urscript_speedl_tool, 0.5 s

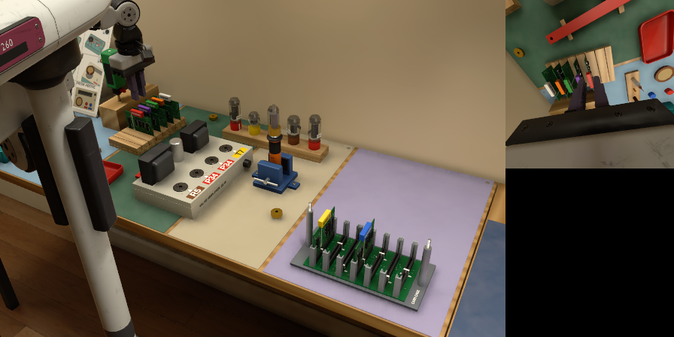R -330 596 1284, 0 100 4, -60 3 -80, 15. Base. Camera 751, -2 55 83, 100 4 0

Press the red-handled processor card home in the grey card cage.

speedl(in_tool([-0.044, -0.007, 0.036, -0.05, 0.02, -0.06]), a=5)
rq_move(221)
set_base([0.000, 0.000, 0.000])
